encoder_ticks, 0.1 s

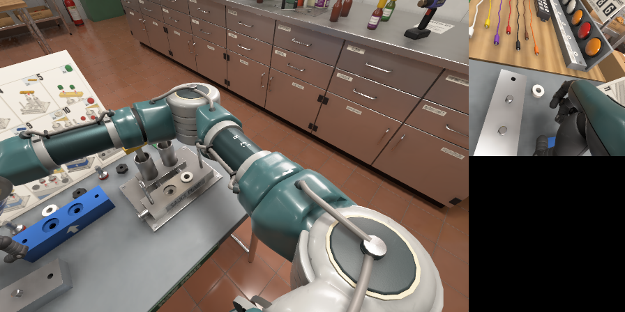R joints 83 18 -84 96 78 -59 22, 499 161 915, -11 4 -99, 51 86 -2, 29, tips 16 16 107, 16 77 108, 6 44 74, -10 40 66, -21 39 60. Torso joints 625. Base. Head -47 49. Camera 108 -59 1343, 45 -48 -75, -73 -69 0
2995,2250,1092,3135,2934,1382,2293,29,16,16,107,16,77,108,6,44,74,-10,40,66,-21,39,60,625,0,0,2048,1517,2600

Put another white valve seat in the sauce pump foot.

2971,2165,1080,3035,2923,1417,2278,29,16,16,107,16,77,108,6,44,74,-10,40,66,-21,39,59,628,0,0,2048,1517,2600
